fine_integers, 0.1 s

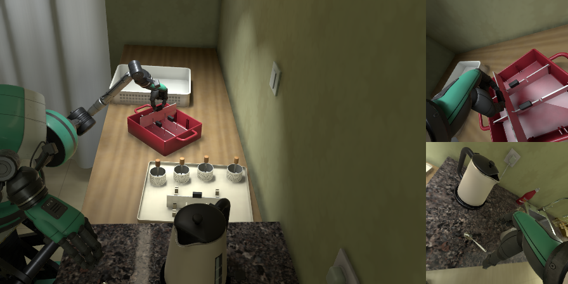R 500 -238 310, 0 0 -100, 100 0 0, 96, tips 15 -12 123, 21 106 124, 4 106 125, -13 107 122, -28 104 102. L 305 673 129, 1 1 -100, -43 -90 -1, 17, tips 15 -24 124, 15 -66 126, 7 -45 63, -10 -43 56, -22 -41 51. Base. Camera 880 -678 960, -19 80 -56, 96 28 8
50012,-23815,31009,-22221,-22197,86,9600,1495,-1204,12306,2112,10565,12424,395,10633,12532,-1254,10669,12163,-2815,10436,10223,30545,67350,12906,-30521,6874,-145,1731,1469,-2358,12403,1499,-6629,12555,678,-4550,6254,-1006,-4319,5624,-2165,-4145,5089,0,0,0

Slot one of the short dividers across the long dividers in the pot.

50008,-23837,31007,-22221,-22196,83,9600,1492,-1200,12307,2112,10562,12425,393,10631,12533,-1256,10666,12164,-2816,10434,10224,30430,67380,12369,-30521,6868,-154,290,1523,-3195,12238,1600,-5825,12352,678,-4475,6322,-1019,-4343,5617,-2104,-4100,5135,12,-2,0
